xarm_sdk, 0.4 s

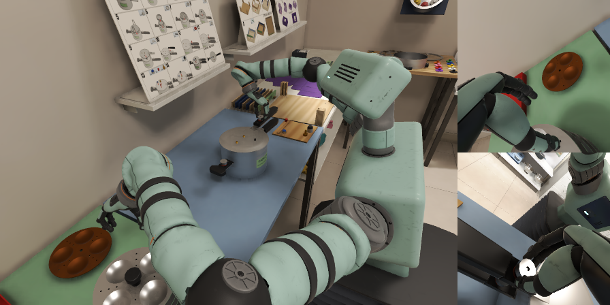R 521 -332 171, 0 0 -100, -95 30 0, 19, tips 12 20 105, 20 52 105, 6 51 106. L 543 385 217, 0 0 -100, -91 -41 0, 59, tips 12 -4 104, 18 -75 105, 3 -76 105. Base. Camera 113 610 685, 44 -70 -56, -87 -49 -5
right.set_servo_cartesian([521.1, -332.4, 171.3, 180.0, -0.1, -107.4])
right.set_gripper_position(201)
right.move_thumb(12.4, 19.7, 104.8)
right.move_index(19.8, 51.8, 105.1)
right.move_middle(5.8, 50.9, 105.9)
left.set_servo_cartesian([542.5, 384.6, 216.9, -180.0, 0.0, -65.5])
left.set_gripper_position(625)
left.move_thumb(12.5, -3.7, 104.1)
left.move_index(18.0, -75.5, 105.3)
left.move_middle(3.3, -75.6, 105.0)
base.move(0.0, 0.0, 0.0)

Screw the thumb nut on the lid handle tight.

right.set_servo_cartesian([520.3, -333.5, 171.4, 180.0, -0.1, -157.7])
right.set_gripper_position(46)
right.move_thumb(14.9, 33.7, 101.8)
right.move_index(18.7, 46.2, 104.0)
right.move_middle(5.2, 43.7, 102.7)
left.set_servo_cartesian([542.4, 384.4, 216.9, -180.0, 0.1, -65.5])
left.set_gripper_position(626)
left.move_thumb(12.4, -3.4, 104.1)
left.move_index(17.9, -75.6, 105.3)
left.move_middle(3.3, -75.8, 105.0)
base.move(-0.1, 0.0, 0.0)
